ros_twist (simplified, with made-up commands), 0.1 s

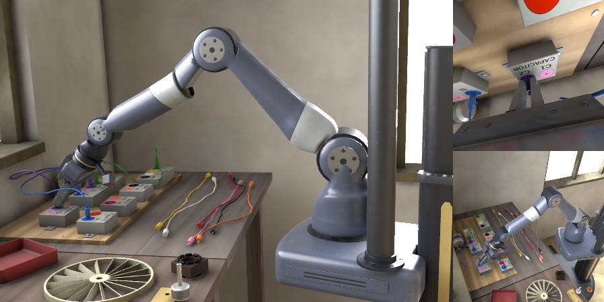R 730 196 65, 59 18 -79, -30 95 0, 10. Base. Camera -314 1203 458, 48 -86 -20, -88 -48 -4

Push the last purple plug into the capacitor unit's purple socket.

twist: {linear: {x: 0.000, y: 0.000, z: 0.000}, angular: {x: -0.04, y: 0.00, z: 0.00}}
gripper: {position: 0.000}
cmd_vel: {linear: {x: 0.000, y: 0.000}, angular: {z: 0.00}}
